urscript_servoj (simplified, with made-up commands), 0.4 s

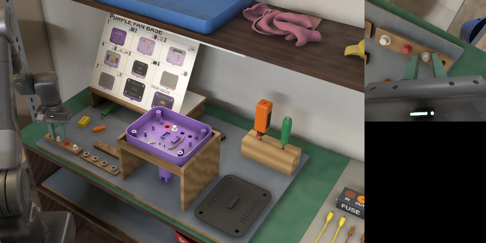R joints -8 53 88 0 40 12, 568 7 831, -1 0 -100, 8 100 0, 26. Torso joints 482. Camera -757 -458 1908, 79 1 -61, 1 -100 -1
servoj([-0.1408, 0.9168, 1.5283, 0.0060, 0.6998, 0.2165])
rq_move(194)
set_torso([0.482])

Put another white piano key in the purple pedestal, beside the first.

servoj([-0.1407, 0.9247, 1.5256, 0.0070, 0.6941, 0.2159])
rq_move(254)
